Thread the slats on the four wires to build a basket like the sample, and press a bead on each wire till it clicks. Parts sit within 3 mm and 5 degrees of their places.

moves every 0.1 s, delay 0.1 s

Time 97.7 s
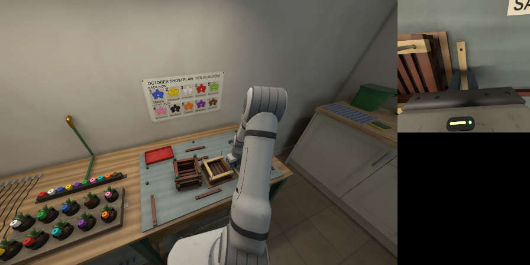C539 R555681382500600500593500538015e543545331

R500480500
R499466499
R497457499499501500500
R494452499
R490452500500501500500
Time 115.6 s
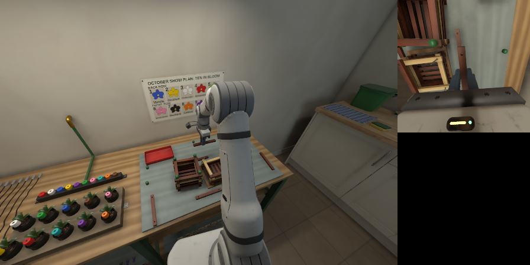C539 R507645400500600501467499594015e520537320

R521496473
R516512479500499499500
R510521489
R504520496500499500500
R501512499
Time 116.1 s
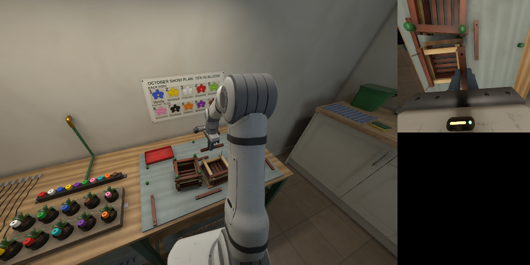C539 R516647390500600500465500594015e523534315

R500505499
hold
hold
R502500495
R504501490
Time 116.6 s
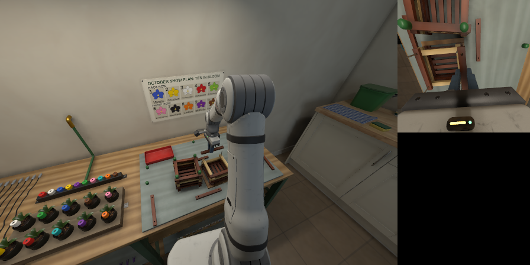C539 R516650389500600500464500593015e523534315

R504502491
R501505496
R500507500
R500509500
R500511500
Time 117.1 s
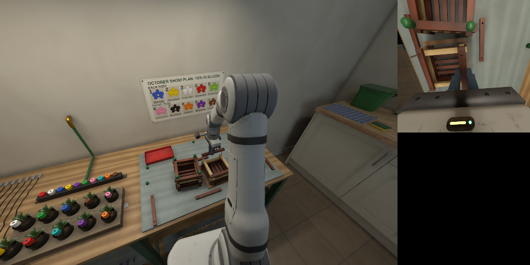C539 R517652386500600500464500593015e524534315

R500514500
R500518500
R500521500
R500519500
R500513500
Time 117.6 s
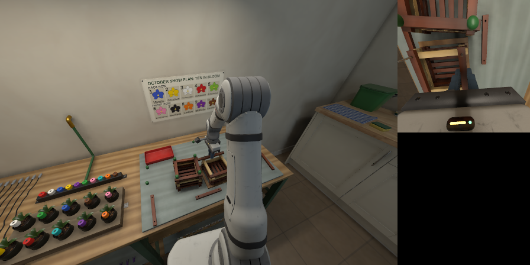C539 R517661386500600500464500593015e523537321

R500506500
hold
hold
R500501500500501500514
hold
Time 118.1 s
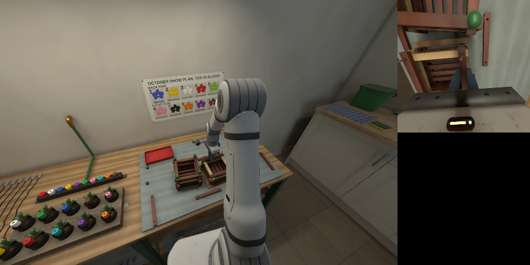C539 R517663387500600500465500594016e523538322

R500501500500500500500
hold
R500493499
R500483499
R497471497500503500500
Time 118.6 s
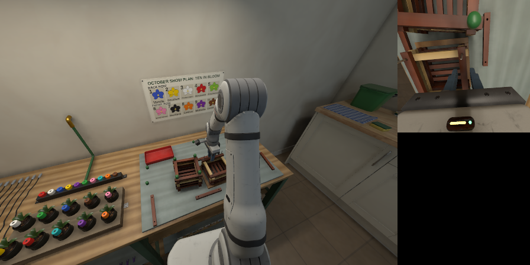C539 R517661386500600500465500594029e523537320

R492460494500508500500
R485457488500512500500
R478462481500516500500
R472473476499518500500
R467481473499519500500
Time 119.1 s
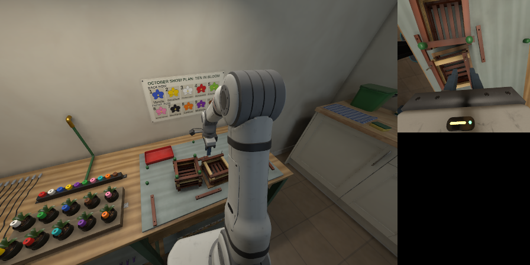C539 R508642379500600500487500599029e521529304

R465488471499519500500
R464493470500519500500
R464497470500518501500
R463499470500518501500
R463499470499519501500
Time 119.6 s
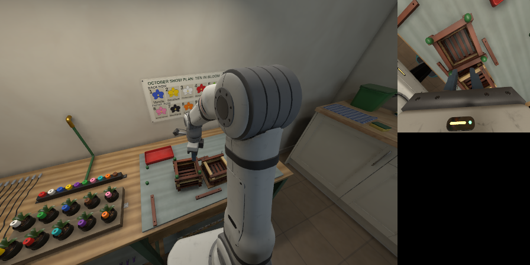C539 R489638363500600501521499598029e517525293

R463500470499519500500
R464502470499519500500
R464504469500519501500
R464505470500519501500
R464507470500519501500
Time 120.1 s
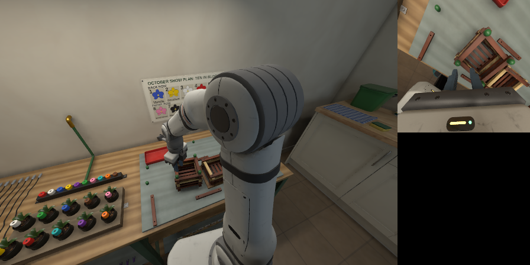C539 R470639347500600501553499585029e514525287

R464510471499519500500
R465513471499519500500
R466517473500519501500
R468521473500519501500
R470526475499519501500
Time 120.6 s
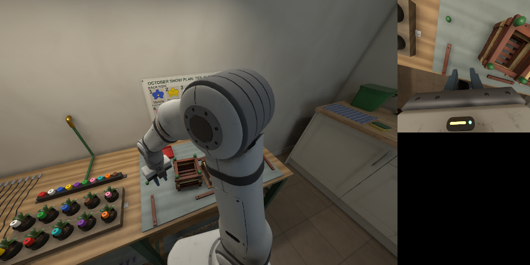C539 R452647332500600501579499561029e505526287

R473532478499519501500
R478538483500517500500
R483543487500515500500
R489541491500511501500
R495532495
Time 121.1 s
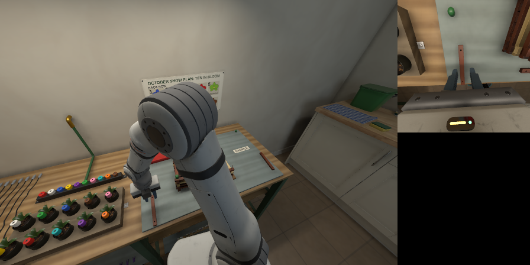C539 R441665324501600500593499538029e491532292

R499520498500502501500
hold
R500502500500500500500
R500499500
hold
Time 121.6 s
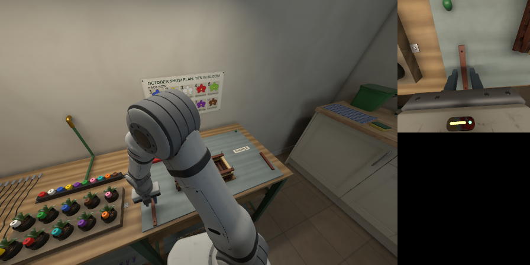C539 R440672323500600500594500535029e484536296

R500503500
R500509500
R500515500
R500518500
R500516500
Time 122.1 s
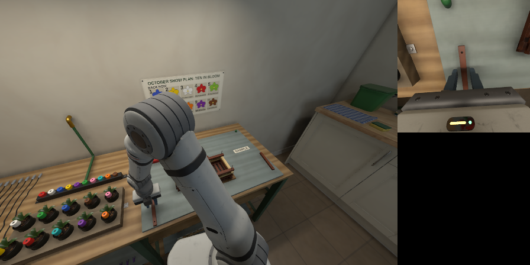C539 R440678323500600500594500535029e480539298

R500512499
R500507500
hold
R500501500
hold
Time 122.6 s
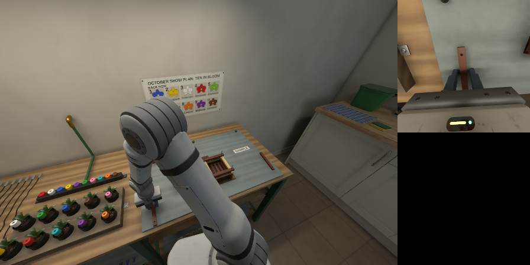C539 R440682323500600500594500535029e478541299

hold
R500499500500500500471
hold
hold
hold
hold
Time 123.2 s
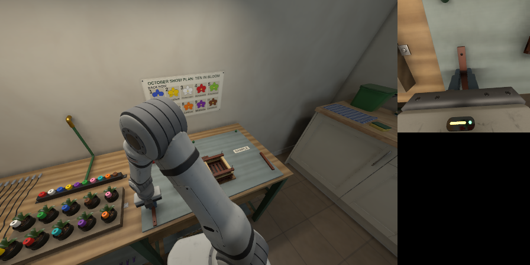C539 R440681323500600500594500535015e478541299

hold
R500494500
R501484500
R503470502
R507457505
R513451509
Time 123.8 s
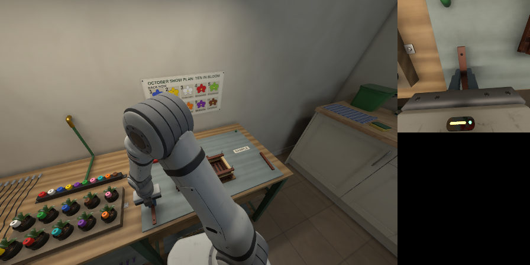C539 R441672323500600500594500535015e486535295

R519451513
R526456518
R531461523
R536467526
R539471528
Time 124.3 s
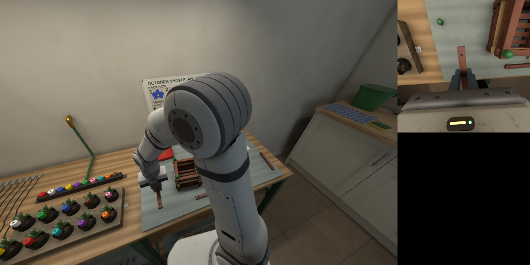C539 R454649332499600500594500535015e507526287

R541476529
R542480531
R543483532
R544485532
R545488532
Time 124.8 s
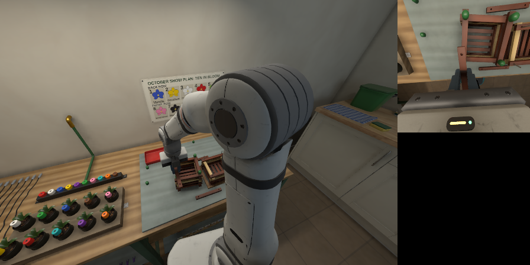C539 R476637348499600500594501535015e517524285

R545490533
R545495533
R545503533
R540515530
R532530524
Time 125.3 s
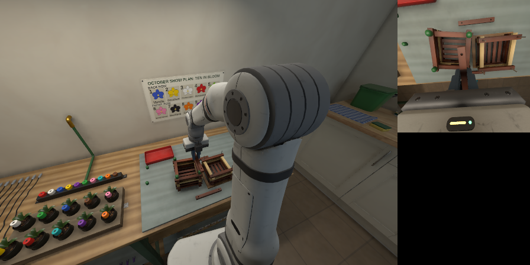C539 R499635365499600500594501535015e521525292

R521536515
R511533507
R504521503
R500510501
hold
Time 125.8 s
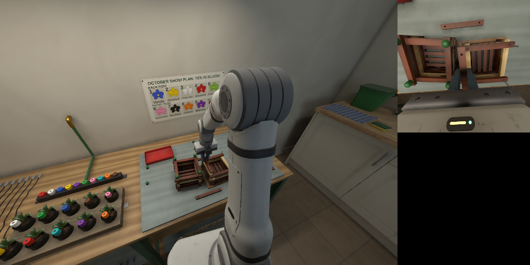C539 R507649370500600500594500535015e521528302

R500500499
hold
R504500501
R510501504500499500500
R512502504
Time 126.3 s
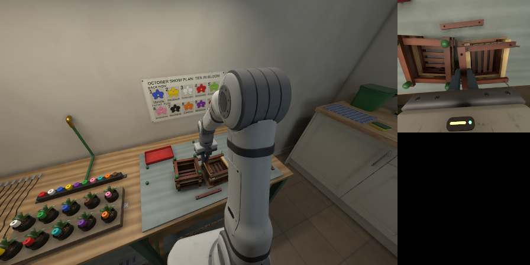C539 R508649371500600500594500535015e521528303

R507503502
R501505500
R499508499
R500511500
R500515500
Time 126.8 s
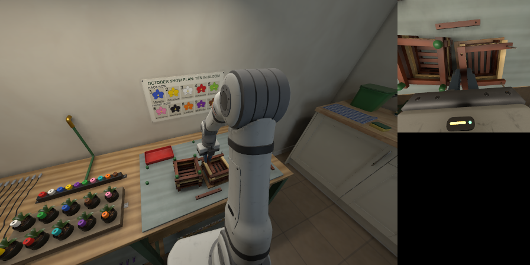C539 R511652371500600500593500536015e521529305

R500518500
R500518500
R500513500
hold
hold
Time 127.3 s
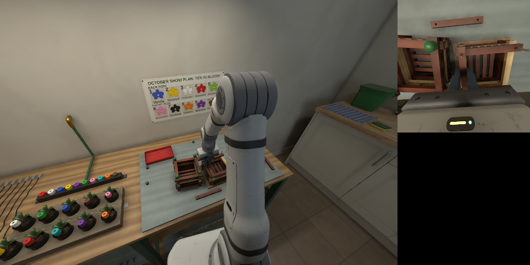C539 R511660371500600500593500536015e520532311

hold
hold
R500500500500500500514
hold
hold
hold
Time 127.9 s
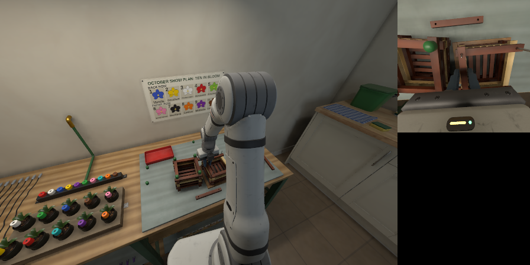C539 R511660371500600500593500536029e520532311

R502495500
R504485501
R514481504500501500500
R530485508
R544492512500502500500
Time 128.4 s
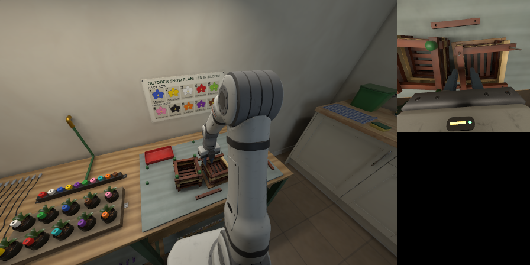C539 R515655373500600500594500535029e524530308

R551498514500502500500
R553502514500503500500
R553504515500503500500
R554506515500503499500
R553507515500503499500
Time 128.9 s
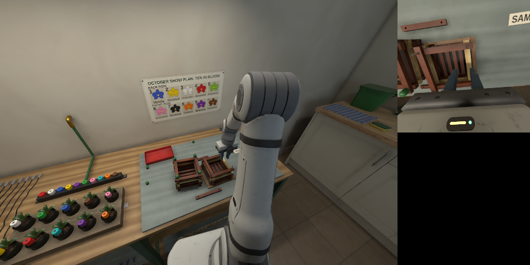C539 R539654379499600500595501531029e532532312

R553508515500503499500
R553508515500503499500
R553509515500503499500
R553509514500503500500
R552509514500503500500
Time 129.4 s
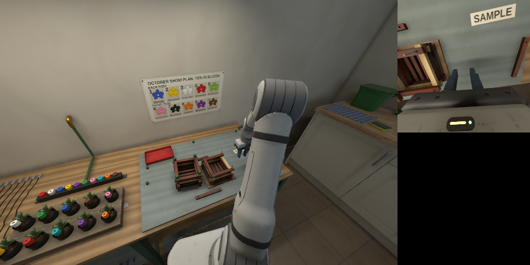C539 R570659388500600500597500526029e548540322

R552510515501503499500
R552511515501503499500
R552512514500503499500
R551513514
R549515514500502500500
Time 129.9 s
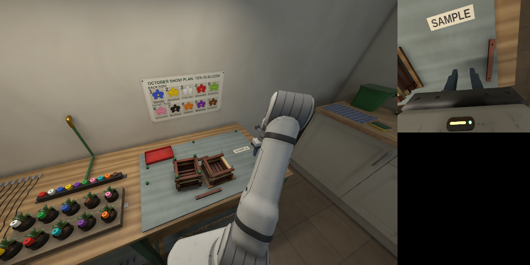C539 R597665395500600500598500520029e563552331

R541516512
R529517508
R515512504
R505506501
R501501500
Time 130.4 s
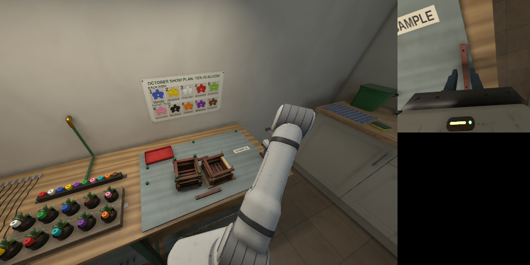C539 R613672400499600500598501519029e571562335

hold
R500499500
hold
hold
R500499500500501500500
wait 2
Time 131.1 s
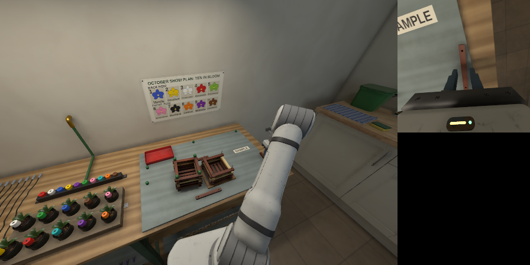C539 R613672400500600500598500518029e571562335

hold
R500506500
R500513500
R500518500
R500517500
R500514500
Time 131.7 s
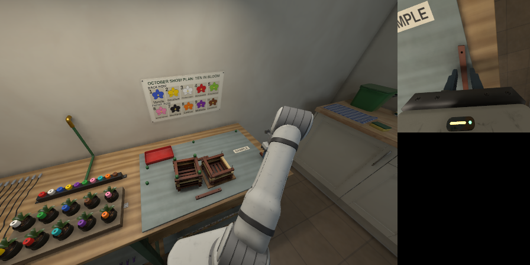C539 R613678400500600500598500518029e573565337

R500510500
R500505500
hold
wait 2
R500500500500499500471
hold
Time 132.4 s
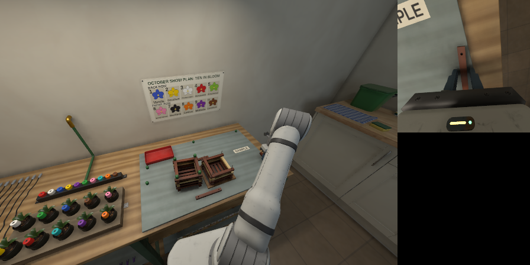C539 R613681400500600500598500518029e573566338

hold
hold
hold
hold
R499495499
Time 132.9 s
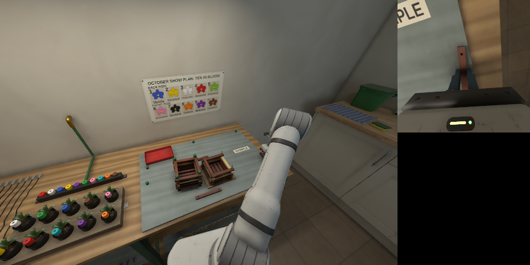C539 R613681400500600500598500519015e573566338

R497486499
R488478497
R474476494500499500500
R463476491500498500500
R457476490500497500500
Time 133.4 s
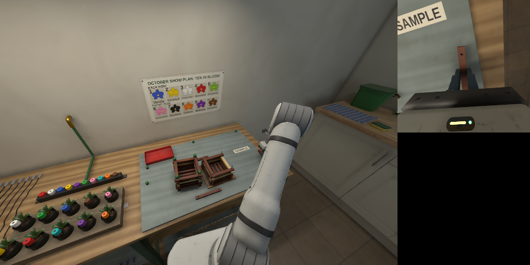C539 R604671398500600500598500520015e566557333

R454477489500496500500
R454479489500496500500
R454480489499496500500
R454480489499497501500
R453480489500497501500
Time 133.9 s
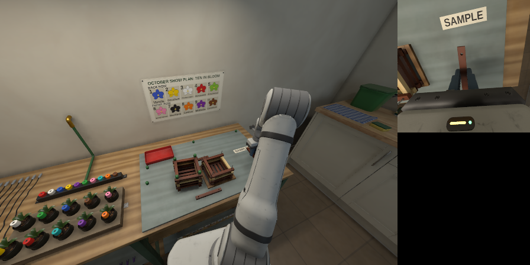C539 R579660392501600500596500527015e551543325

R453480489500496501500
R453481489500496500500
R453482489500496500500
R453483489500497501500
R455485489499497501500
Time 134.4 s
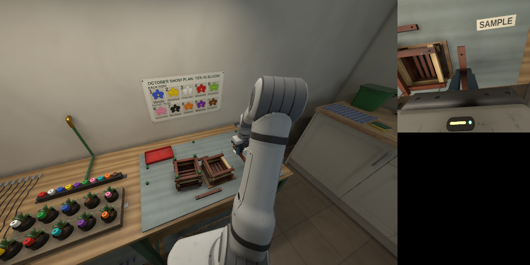C539 R555650386500600501594499533015e538534315

R462491491
R472499494
R484503497500499501500
hold
R499500500
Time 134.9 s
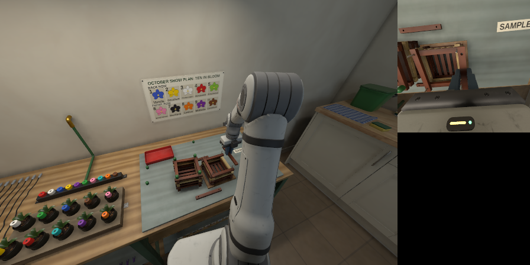C539 R542649383500600500593500536015e533532311

hold
hold
R494500497
R489501495
R491503496
R497505499
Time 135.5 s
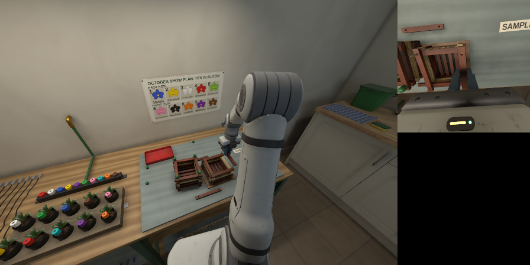C539 R539649382500600500593500536015e532532311

R500507500
R500509500
R500513500
R500517500
R500518500
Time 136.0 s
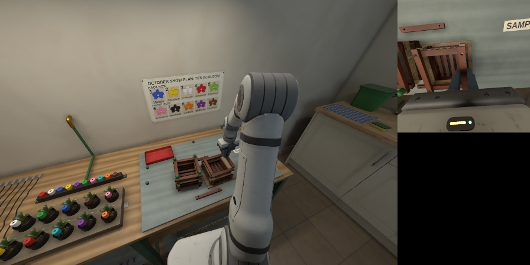C539 R539655382500600500593501536015e532533314

R500516499
R500509499
R500503500
hold
hold
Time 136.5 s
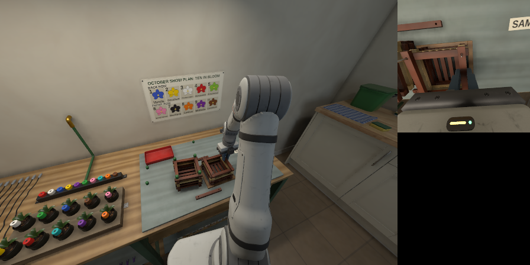C539 R539660382500600500593500536015e532535317

hold
R500500500500500500514
hold
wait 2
R500497499
R500488499500499499500
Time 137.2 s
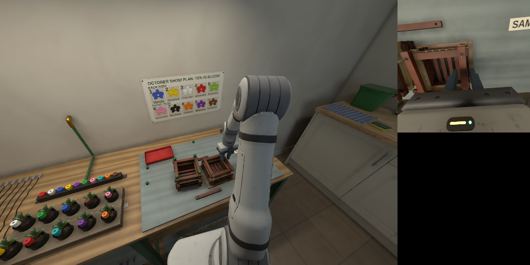C539 R539660382500600500593500536029e532535317

R498478497500497499500
R492472489498492499500
R486472480496486499500
R482477476495483498500
R482484475495482497500
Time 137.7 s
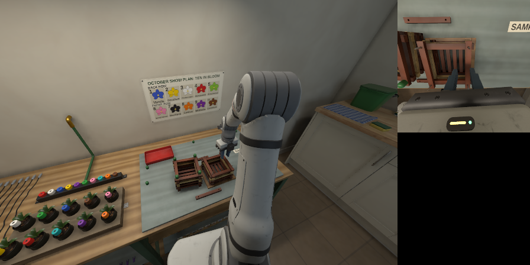C539 R535648376502600497587500549029e529529306

R482489475495481497500
R481491475496481496500
R481493474496481496500
R481494474496481496500
R481495474496481496500
